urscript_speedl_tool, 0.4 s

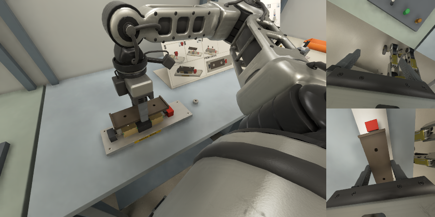R -68 260 256, 0 100 0, 50 0 -87, 56. L -398 189 -145, -1 100 0, 72 1 69, 110. Base. Head -44 45. Camera 344, 0 71 71, 100 0 0

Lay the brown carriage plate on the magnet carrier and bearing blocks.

speedl(in_tool([-0.003, 0.001, 0.031, 0.00, 0.00, 0.00]), a=5) # right
rq_move(149) # right
speedl(in_tool([0.000, 0.000, 0.000, 0.00, 0.00, 0.00]), a=5) # left
rq_move(0) # left
set_base([0.000, 0.000, 0.000])
set_head([0.00, 0.00])
